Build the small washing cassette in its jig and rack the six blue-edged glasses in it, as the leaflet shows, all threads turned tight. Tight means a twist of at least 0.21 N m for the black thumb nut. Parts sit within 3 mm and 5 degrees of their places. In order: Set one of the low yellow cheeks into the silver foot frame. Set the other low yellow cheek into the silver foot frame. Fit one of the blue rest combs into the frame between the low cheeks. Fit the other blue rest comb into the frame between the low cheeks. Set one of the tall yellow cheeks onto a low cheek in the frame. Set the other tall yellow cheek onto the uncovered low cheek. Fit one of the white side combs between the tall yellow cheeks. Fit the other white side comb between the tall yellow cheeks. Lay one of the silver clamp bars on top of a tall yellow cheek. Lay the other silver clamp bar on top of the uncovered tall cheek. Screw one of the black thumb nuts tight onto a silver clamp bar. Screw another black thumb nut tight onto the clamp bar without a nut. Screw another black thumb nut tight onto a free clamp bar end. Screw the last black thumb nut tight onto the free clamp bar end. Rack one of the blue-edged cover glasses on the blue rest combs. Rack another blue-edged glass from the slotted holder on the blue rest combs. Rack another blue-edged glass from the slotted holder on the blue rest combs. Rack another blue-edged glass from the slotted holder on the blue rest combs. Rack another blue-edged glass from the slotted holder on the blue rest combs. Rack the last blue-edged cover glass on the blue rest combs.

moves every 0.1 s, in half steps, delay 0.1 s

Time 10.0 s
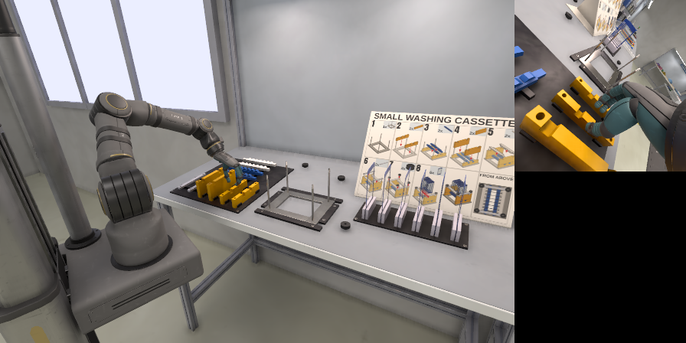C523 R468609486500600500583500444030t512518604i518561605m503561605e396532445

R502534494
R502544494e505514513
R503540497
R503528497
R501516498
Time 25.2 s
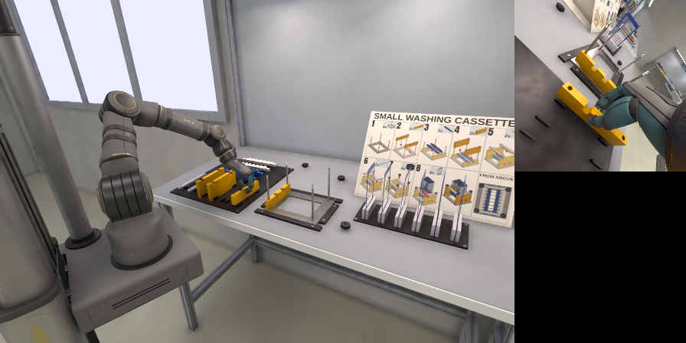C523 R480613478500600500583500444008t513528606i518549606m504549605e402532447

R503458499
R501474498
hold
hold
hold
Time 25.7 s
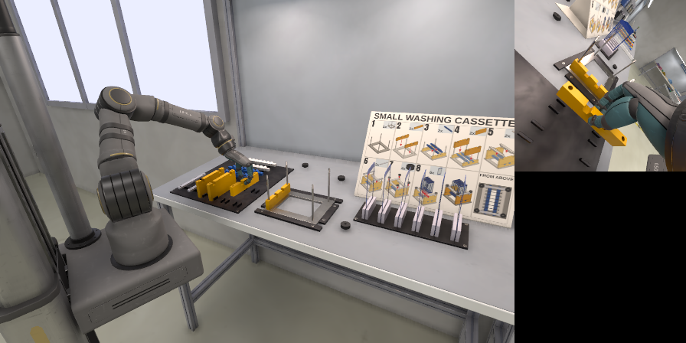C523 R480606478500600500583500444008t513528606i518549606m504549605e401529444

hold
R503474499
R505444498
R519404491
R539378480e524456460
R577384463502498501500
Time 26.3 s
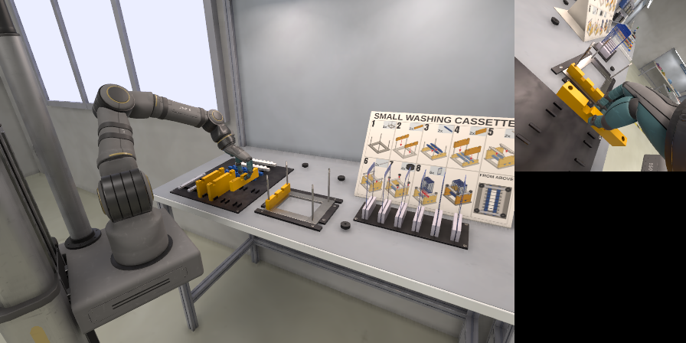C523 R480599478500600500583500444008t513528606i518549606m504549605e401526442

R613408444504498502500
R642442432
R657468423504498502500
R665484420504498502500
R665492418506498502500e610510508
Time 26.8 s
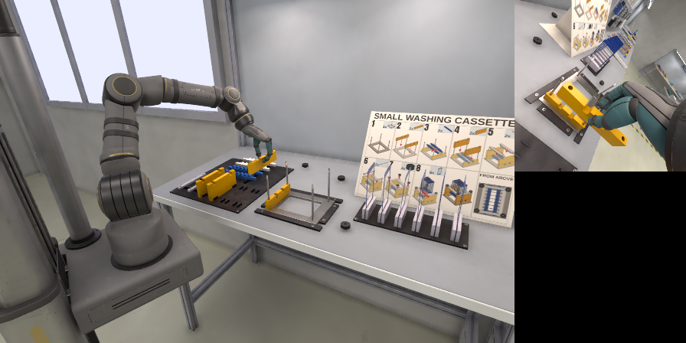C523 R500583469499600502583502444008t513528606i518549606m504549605e412521438

R665494418e618516503
R660496421506498501500
R645498429
R622502439
R583512459
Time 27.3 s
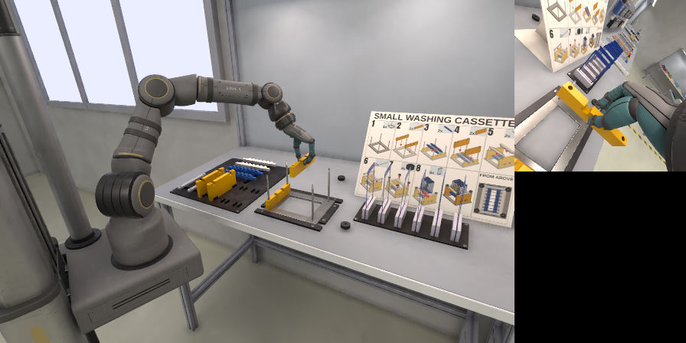C523 R531581454497600504583505445008t513528606i518549606m504549605e434524439

R546520478e535526509
R519518491e513518510
R505514498
hold
hold
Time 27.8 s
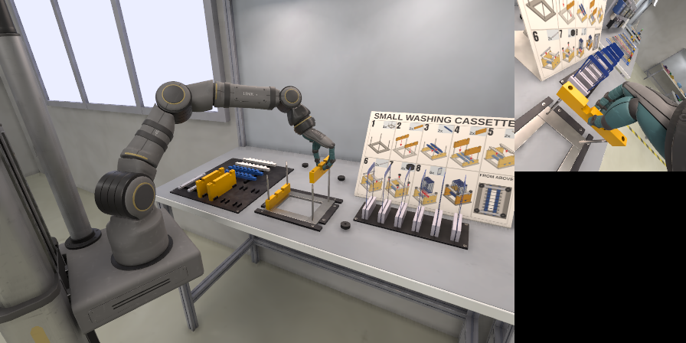C523 R541584449498600505584505446008t513528606i518549606m504549605e443529440

hold
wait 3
R500502500502500501500
R500504500
R501506498
R503506497
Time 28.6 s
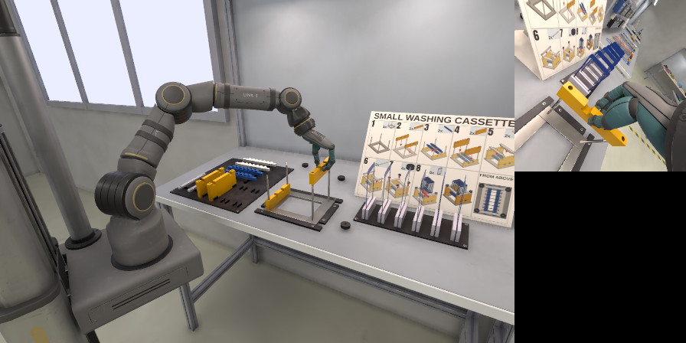C523 R541585449497600506584505446008t513528606i518549606m504549605e443529440

R503504499
R501502503
R497500501
R496500500
R497502497
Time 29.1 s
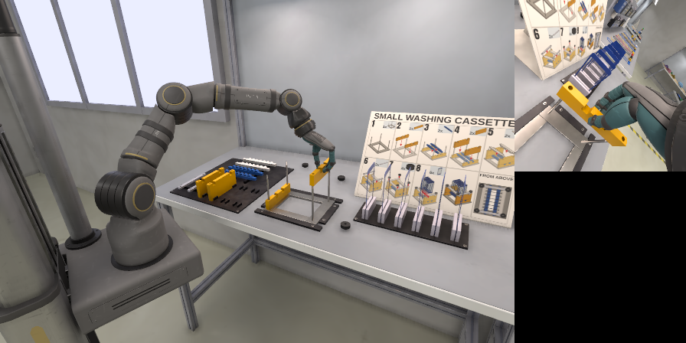C523 R541586449497600506584505446008t513528606i518549606m504549605e443529440

hold
R502502496
R503502497
R503504499
hold
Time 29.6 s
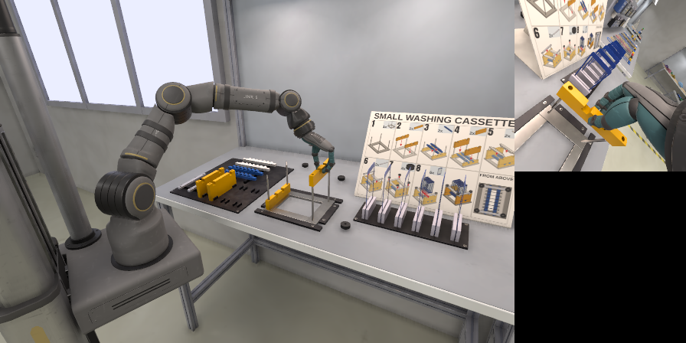C523 R541587449497600506584505446008t513528606i518549606m504549605e442529440

R500502500
hold
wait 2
R501506498
R501512498
R501514498
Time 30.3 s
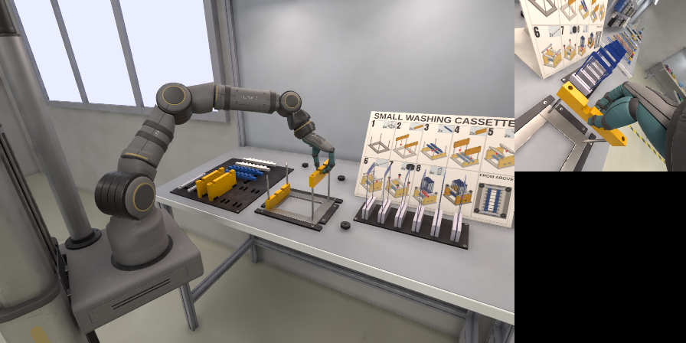C523 R541587449497600506584505446008t513528606i518549606m504549605e443530440

R503512499
hold
R502504501
R499500502
R496500500
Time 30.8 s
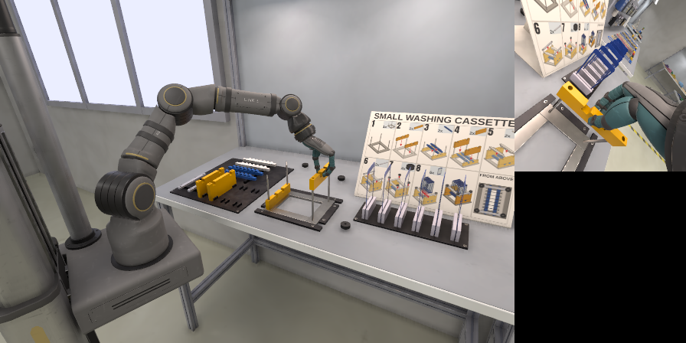C523 R541590449497600506584505446008t513528606i518549606m504549605e443530441

R496500498
R500500496
R502502496
R503502497
R503504499
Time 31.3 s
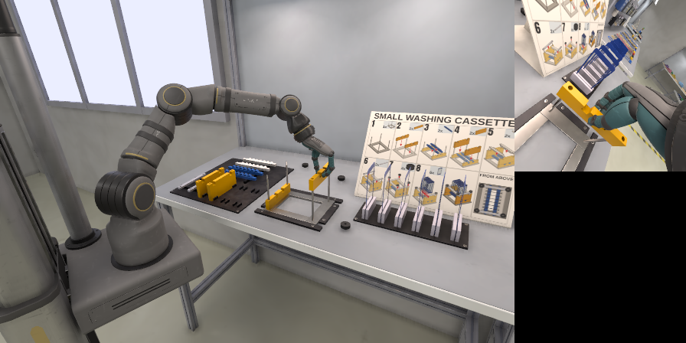C523 R541590449497600506584505446008t513528606i518549606m504549605e442530441

R500504500
hold
hold
hold
hold
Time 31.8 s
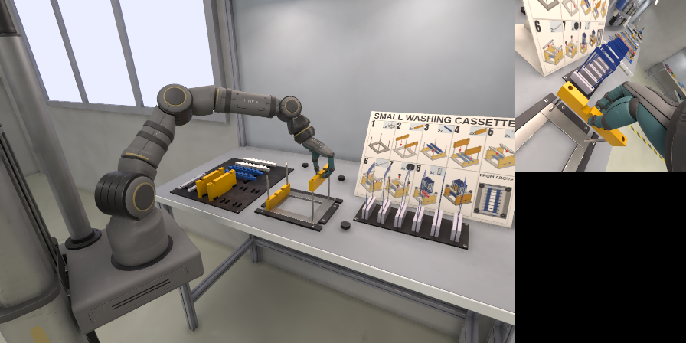C523 R541591449497600506584505446008t513528606i518549606m504549605e443530441

R501518498
R501538498
R501564498
R503578499
R503588499
R501590498502500501500e511540524
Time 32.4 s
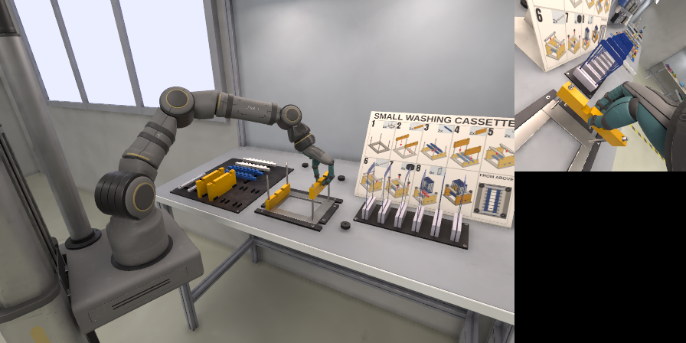C523 R541598449497600506584505446008t513528606i518549606m504549605e443533443

R501582498
R499572497
R501554498
R501536498
R500520500
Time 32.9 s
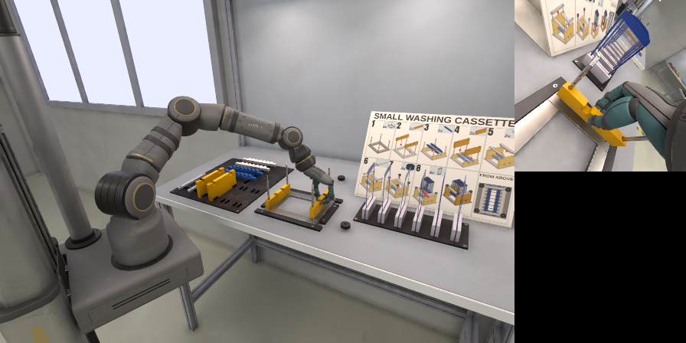C523 R541614449497600506584506446008t513528606i518549606m504549605e445540447

hold
hold
hold
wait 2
Rt498503499i500499500m500500501
Rt500501500i500499500m500499500
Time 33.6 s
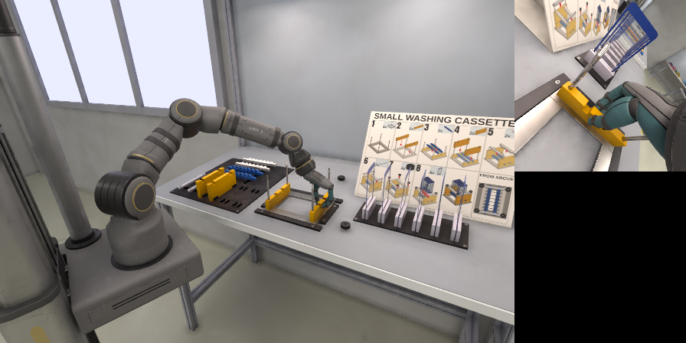C523 R541616449497600507584506446009t513528606i518549606m504549605e446541447

Rt500499500i500501500m500501500
Ri500501499m500501499
Rt500499499i500502499m500502499
Rt500498500i500503500m500503500
Rt500492499i500508500m500508500
Rt500489499i500512500m500513500
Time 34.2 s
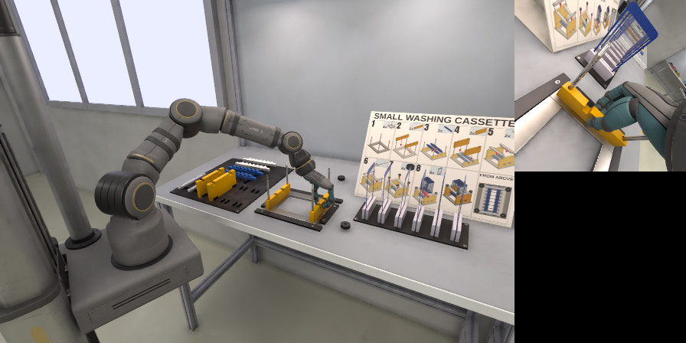C523 R541616449497600507584506446015t513525606i518552605m504552605e446541447

Rt500492499i500508500m500509500
Rm500504500
Ri500501500
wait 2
Rt500501500
R501486498
